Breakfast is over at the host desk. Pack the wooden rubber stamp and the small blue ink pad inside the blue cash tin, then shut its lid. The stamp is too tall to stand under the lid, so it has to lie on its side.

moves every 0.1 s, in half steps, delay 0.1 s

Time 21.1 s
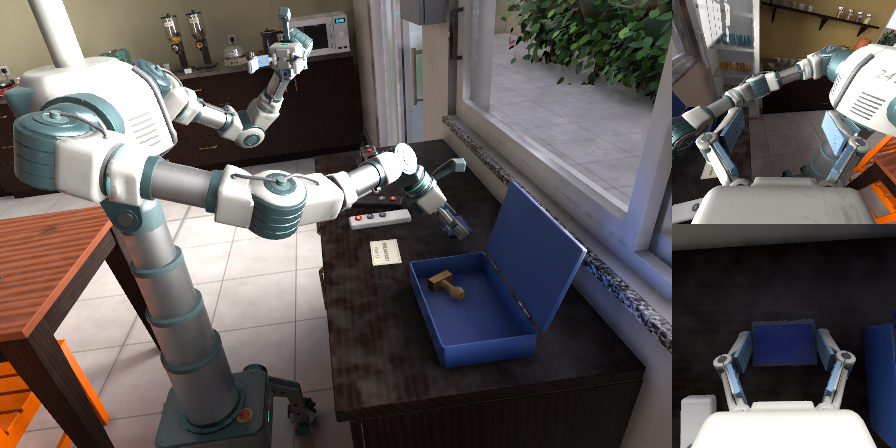C530 R551633464560580505508500400079e462579404 L457542504481507402402491518096e415596576

R477454419
R485466411
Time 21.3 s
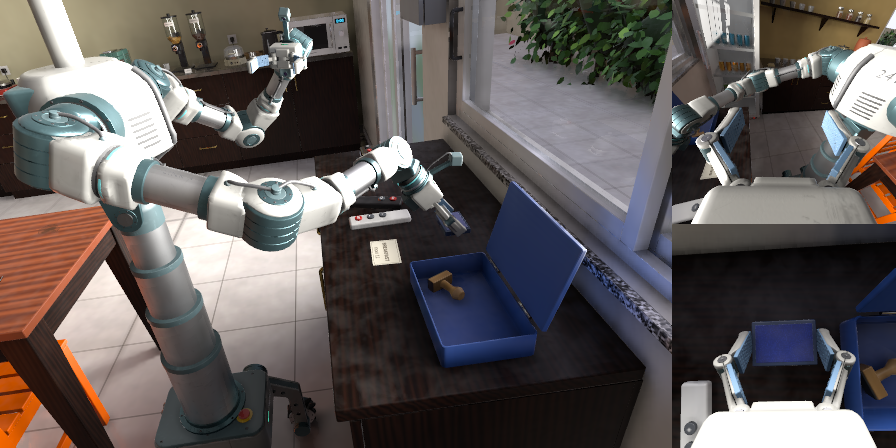C530 R548627457560580505508500400079e461578394 L457542504481507402402491518096e415596576

R492480404
R498490398
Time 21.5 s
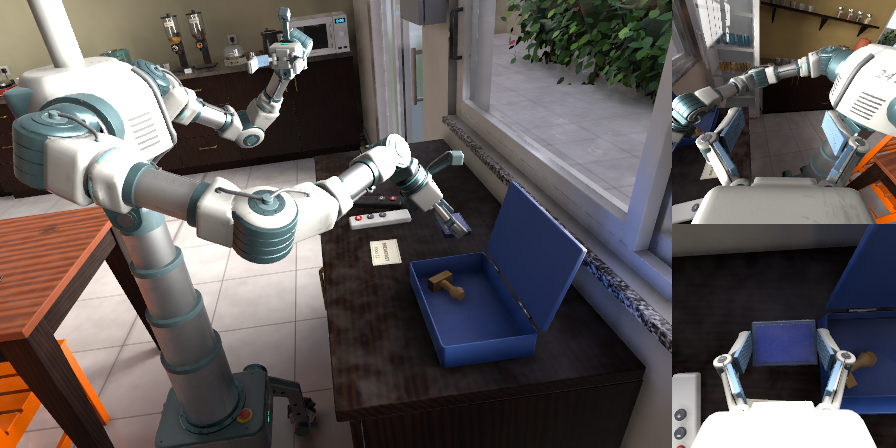C530 R546624447560580505508500400079e460577385 L457542504481507402402491518096e415596576

R500496396500500500500
R502496396
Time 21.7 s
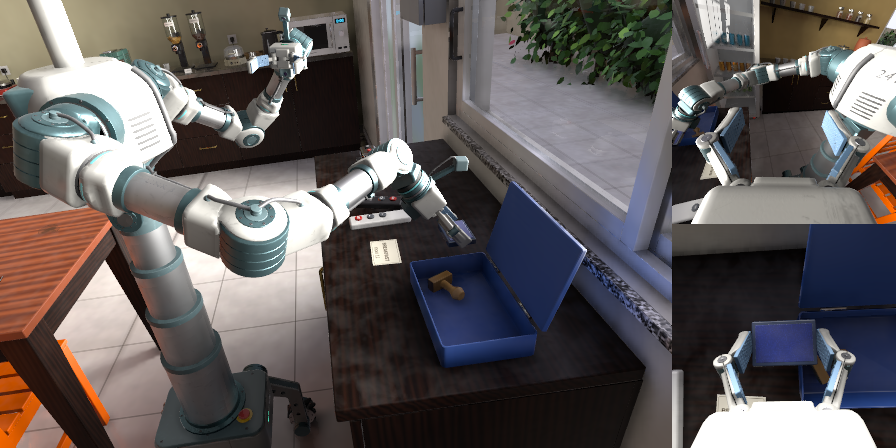C530 R546623437560580504508500400079e458577376 L457542504481507402402491518096e415596576

R502496396
R502496396
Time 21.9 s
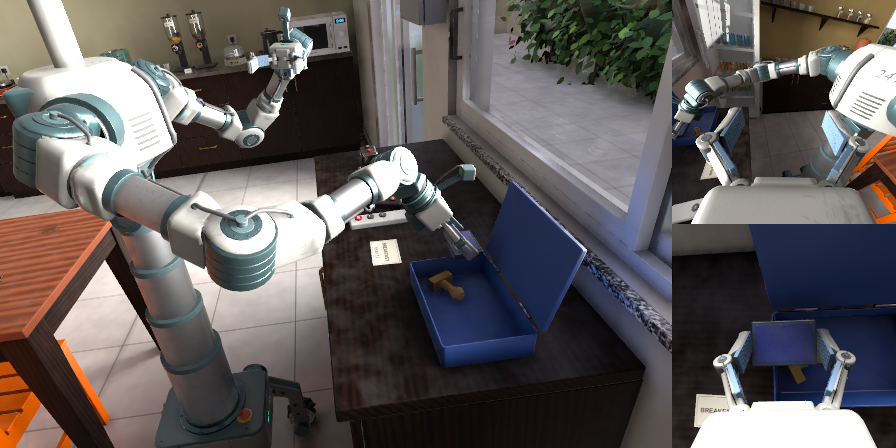C530 R546623426560580505508500400079e454576369 L457542504481507402402491518096e415596576

R504500398
R504506404
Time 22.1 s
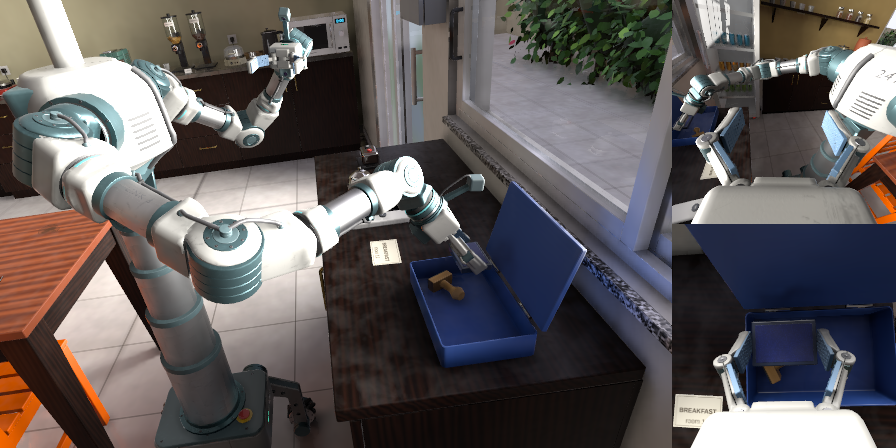C530 R547623415560580505508500400079e451575362 L457542504481507402402491518096e415596576

R505514418
R509518432
